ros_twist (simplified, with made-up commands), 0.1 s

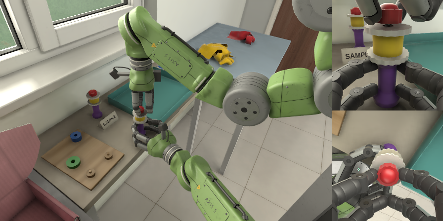R 381 -350 117, -6 0 -100, 0 -100 0, 21, tips 18 -18 146, 18 20 146, -18 6 143, -18 -7 143. L 394 -348 36, 65 -75 -10, -75 -66 0, 17, tips 18 15 146, 18 -17 146, -18 -19 146, -18 18 146. Base. Camera 322 164 548, -1 -76 -65, -100 -3 6

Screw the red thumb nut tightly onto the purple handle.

right_twist: {linear: {x: 0.000, y: 0.000, z: 0.000}, angular: {x: 0.00, y: 0.00, z: 0.18}}
right_gripper: {position: 0.020}
right_thumb: {thumb_x: 0.000, thumb_y: -0.041, thumb_z: 0.010}
right_index: {index_x: 0.000, index_y: 0.050, index_z: 0.010}
right_middle: {middle_x: 0.000, middle_y: 0.020, middle_z: 0.010}
right_ring: {ring_x: 0.000, ring_y: -0.020, ring_z: 0.010}
left_twist: {linear: {x: 0.000, y: 0.000, z: 0.000}, angular: {x: 0.00, y: 0.00, z: 0.00}}
left_gripper: {position: 0.002}
left_thumb: {thumb_x: 0.000, thumb_y: 0.000, thumb_z: 0.000}
left_index: {index_x: 0.000, index_y: 0.000, index_z: 0.000}
left_middle: {middle_x: 0.000, middle_y: 0.000, middle_z: 0.000}
left_ring: {ring_x: 0.000, ring_y: 0.000, ring_z: 0.000}
cmd_vel: {linear: {x: 0.000, y: 0.000}, angular: {z: 0.00}}
